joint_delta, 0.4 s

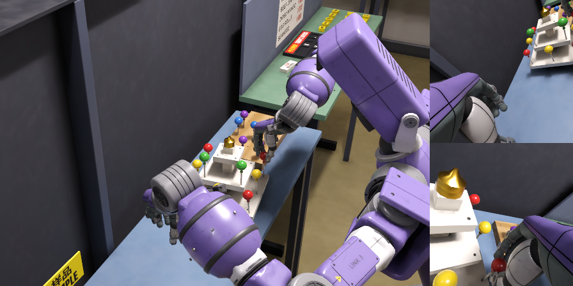R joints 147 32 -100 129 78 -103 128, 453 -95 133, 0 0 -100, 82 -57 0, 19, tips 16 30 124, 23 64 125, 6 64 125, -11 43 55. L joints 142 81 -83 98 109 -79 -20, 489 360 216, 0 0 -100, -77 64 0, 42, tips 15 -18 124, 24 -75 126, 6 -75 126, -10 -41 66. Torso joints 300. Camera 50 1063 980, 36 -75 -55, -90 -44 2

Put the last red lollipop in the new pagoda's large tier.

R495517493534465505529487t501509498i499495498m500496499r500500500 L500500500500500500500501t500500500i500500500m500500500r500500500
